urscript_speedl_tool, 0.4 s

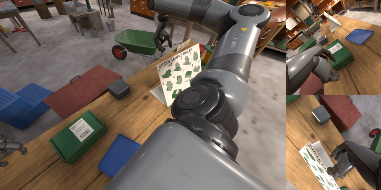R 138 324 624, 59 76 -28, -64 65 41, 35, tips 17 21 123, 26 73 125, 6 73 125, -13 41 66. L -470 451 77, 6 100 -5, -64 0 -77, 24, tips 16 -18 124, 26 -75 125, 6 -44 75, -13 -40 67. Base. Head -48 51. Camera 645, 0 78 63, 100 0 0

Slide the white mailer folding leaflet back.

speedl(in_tool([-0.060, -0.018, 0.048, -0.23, 0.40, 0.41]), a=5) # right
rq_move(153) # right
set_thumb([0.000, -0.006, 0.000]) # right
set_index([0.000, 0.002, 0.000]) # right
set_middle([0.000, 0.002, 0.000]) # right
set_ring([0.000, 0.000, 0.000]) # right
speedl(in_tool([0.000, 0.000, 0.000, 0.00, 0.00, 0.00]), a=5) # left
rq_move(189) # left
set_thumb([0.000, 0.000, 0.000]) # left
set_index([0.000, 0.000, 0.000]) # left
set_middle([0.000, 0.000, 0.000]) # left
set_ring([0.000, 0.000, 0.000]) # left
set_base([0.000, 0.000, 0.000])
set_head([0.00, 0.00])
